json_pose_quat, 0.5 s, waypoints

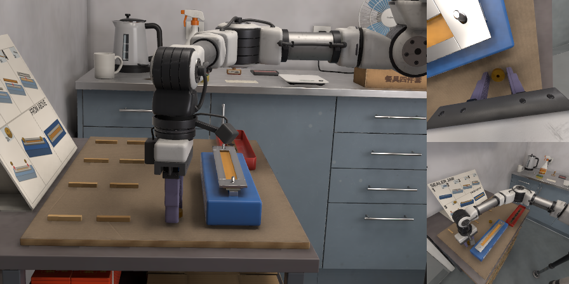R 598 456 27, -1 0 -100, -20 98 0, 38. Base. Camera 316 1296 349, 25 -94 -23, -96 -26 4
{"arm": {"position": [0.598, 0.456, 0.027], "rotation": [0.003, 0.101, -0.995, 0.001], "gripper": 0.038}, "base": [0.000, 0.000, 0.000]}

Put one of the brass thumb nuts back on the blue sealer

{"arm": {"position": [0.598, 0.456, 0.037], "rotation": [0.003, 0.100, -0.995, 0.000], "gripper": 0.019}}
